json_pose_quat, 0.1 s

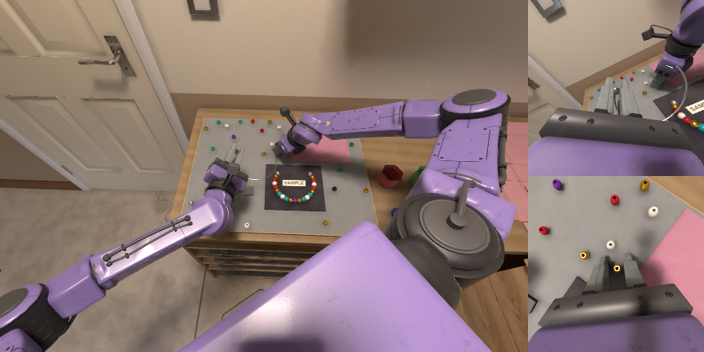R 529 -373 828, 49 9 -87, 18 -98 0, 30. L 494 -192 973, 72 -68 -14, -63 -56 -54, 13. Base. Head -32 58. Camera 108 -37 1504, 44 -28 -85, -54 -84 0
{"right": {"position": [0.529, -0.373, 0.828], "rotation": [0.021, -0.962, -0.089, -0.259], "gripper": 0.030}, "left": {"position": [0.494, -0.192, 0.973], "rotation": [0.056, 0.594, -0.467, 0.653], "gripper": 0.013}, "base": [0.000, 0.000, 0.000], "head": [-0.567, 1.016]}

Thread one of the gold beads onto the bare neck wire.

{"right": {"gripper": 0.000}, "left": {"gripper": 0.000}}
